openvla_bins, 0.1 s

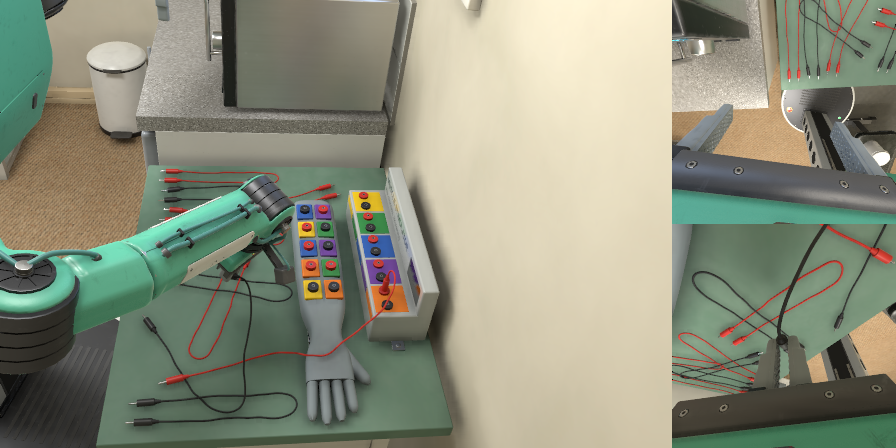R -183 81 1068, -37 51 78, -60 51 -62, 10. L -318 -436 1211, -10 74 67, -12 66 -74, 110. Camera 931, 10 -74 -67

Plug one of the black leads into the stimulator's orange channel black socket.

142 123 125 123 129 116 0 128 128 128 128 128 128 255
